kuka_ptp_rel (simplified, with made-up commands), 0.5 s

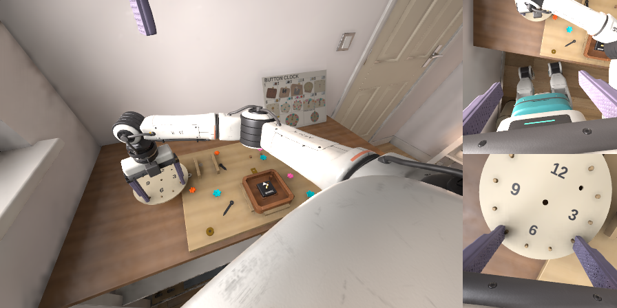R joints 76 12 -80 72 -105 93 61, 521 -45 71, -1 -1 -100, -5 -100 1, 115. L joints 150 -3 -103 54 -31 113 -117, 340 -30 531, 0 0 -100, 0 -100 0, 128. Torso joints 328. Base. Camera 136 -49 540, 57 -43 -70, -60 -80 0

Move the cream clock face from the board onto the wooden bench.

R: PTP_REL {A1 -2.99, A2 -10.60, A3 -2.78, A4 -13.02, A5 -2.80, A6 -5.35, A7 -1.50}
R: GRIP(105.9)
L: PTP_REL {A1 0.00, A2 -0.06, A3 0.00, A4 -0.05, A5 0.00, A6 0.01, A7 0.01}
